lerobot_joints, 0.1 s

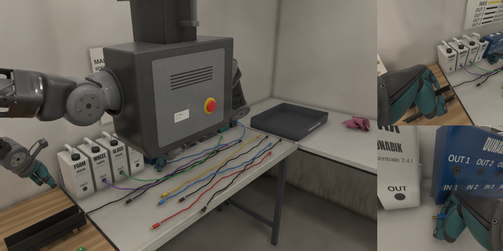R joints 19 48 -69 90 -13 -40 124, 473 -255 -4, 21 34 -92, 86 -51 0, 5, tips 17 32 105, 18 62 105, 6 44 69, -10 40 61. L joints 1 111 -46 140 42 -12 79, 300 285 256, -20 -41 -89, -98 10 17, 10, tips 17 -29 106, 18 -65 108, 7 -44 74, -10 -40 66. Torso joints 546. Base. Camera -588 479 789, 68 -62 -39, -69 -73 -3
{"right_j1.pos": 19.2, "right_j2.pos": 48.5, "right_j3.pos": -68.9, "right_j4.pos": 89.6, "right_j5.pos": -12.6, "right_j6.pos": -39.9, "right_j7.pos": 123.9, "right_grip.pos": 6, "right_thumb_x.pos": 17.5, "right_thumb_y.pos": 32.5, "right_thumb_z.pos": 104.5, "right_index_x.pos": 18.3, "right_index_y.pos": 61.8, "right_index_z.pos": 104.6, "right_middle_x.pos": 6.3, "right_middle_y.pos": 43.7, "right_middle_z.pos": 69.0, "right_ring_x.pos": -9.7, "right_ring_y.pos": 40.3, "right_ring_z.pos": 61.2, "left_j1.pos": 0.8, "left_j2.pos": 111.1, "left_j3.pos": -45.8, "left_j4.pos": 140.3, "left_j5.pos": 41.6, "left_j6.pos": -11.7, "left_j7.pos": 78.7, "left_grip.pos": 10, "left_thumb_x.pos": 17.2, "left_thumb_y.pos": -29.3, "left_thumb_z.pos": 106.4, "left_index_x.pos": 18.0, "left_index_y.pos": -65.0, "left_index_z.pos": 108.1, "left_middle_x.pos": 6.6, "left_middle_y.pos": -43.7, "left_middle_z.pos": 73.8, "left_ring_x.pos": -10.1, "left_ring_y.pos": -40.0, "left_ring_z.pos": 65.6, "t1.pos": 545.7, "forward.pos": 0.0, "left.pos": 0.0, "turn_left.pos": 0.0}

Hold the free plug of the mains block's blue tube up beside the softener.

{"right_j1.pos": 20.8, "right_j2.pos": 50.7, "right_j3.pos": -70.7, "right_j4.pos": 88.7, "right_j5.pos": -11.9, "right_j6.pos": -32.0, "right_j7.pos": 119.5, "right_grip.pos": 6, "right_thumb_x.pos": 17.8, "right_thumb_y.pos": 32.1, "right_thumb_z.pos": 105.0, "right_index_x.pos": 18.8, "right_index_y.pos": 58.5, "right_index_z.pos": 105.9, "right_middle_x.pos": 6.3, "right_middle_y.pos": 43.6, "right_middle_z.pos": 70.5, "right_ring_x.pos": -9.7, "right_ring_y.pos": 40.7, "right_ring_z.pos": 62.7, "left_j1.pos": 0.7, "left_j2.pos": 111.2, "left_j3.pos": -45.7, "left_j4.pos": 140.3, "left_j5.pos": 41.6, "left_j6.pos": -11.7, "left_j7.pos": 78.6, "left_grip.pos": 10, "left_thumb_x.pos": 17.3, "left_thumb_y.pos": -29.3, "left_thumb_z.pos": 106.4, "left_index_x.pos": 18.0, "left_index_y.pos": -65.0, "left_index_z.pos": 108.1, "left_middle_x.pos": 6.6, "left_middle_y.pos": -43.8, "left_middle_z.pos": 73.9, "left_ring_x.pos": -10.1, "left_ring_y.pos": -40.0, "left_ring_z.pos": 65.7, "t1.pos": 545.8, "forward.pos": 0.0, "left.pos": -0.2, "turn_left.pos": 0.0}
